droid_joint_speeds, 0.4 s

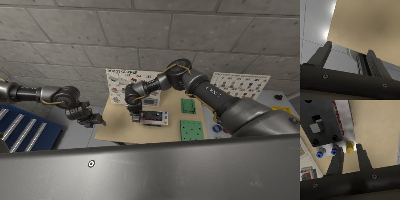R joints 73 -13 -116 83 -66 -13 105, 380 60 98, 0 0 -100, -99 15 0, 28. L joints 82 49 -122 127 -61 -27 -17, 336 317 151, 0 0 -100, 0 -100 0, 76. Torso joints 914. Base. Camera 117 -4 793, 51 -3 -86, -6 -100 0

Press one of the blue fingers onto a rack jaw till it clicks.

[0.26, 0.24, 0.06, 0.38, -0.01, 0.12, -0.23, 0.75, 0.01, -0.01, 0.00, 0.00, -0.01, 0.00, 0.02, 0.31, -0.002, 0.000, 0.000, 0.000]
